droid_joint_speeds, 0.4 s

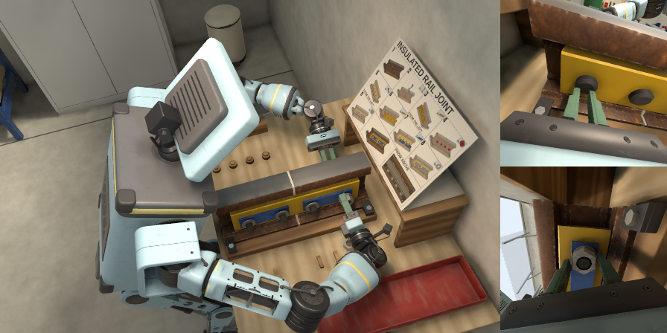R joints 101 34 -107 67 17 59 -52, 576 -68 102, 0 100 0, 30 0 -95, 49. L joints 92 38 -76 78 -46 52 -76, 580 78 98, 1 -91 -43, -100 -2 1, 16. Torso joints 408. Base. Camera 252 -766 1316, 4 61 -79, 97 -22 -12

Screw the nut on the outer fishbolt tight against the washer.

[-0.26, 0.01, 0.48, -0.05, -0.47, -0.01, -1.82, 0.56, 0.00, 0.00, 0.00, 0.00, 0.00, 0.00, 0.00, 0.86, -0.001, 0.000, 0.000, 0.000]
